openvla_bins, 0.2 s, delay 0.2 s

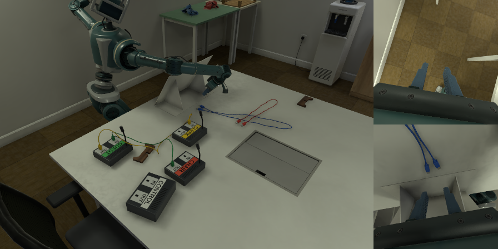R 121 -199 1685, -45 46 76, -61 47 -64, 35. L -508 -912 2153, 25 53 81, 80 35 -49, 35. Base. Camera 983, 0 -80 -60

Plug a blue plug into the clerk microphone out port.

129 142 137 130 121 125 81 128 128 128 128 128 128 81 128 128 128
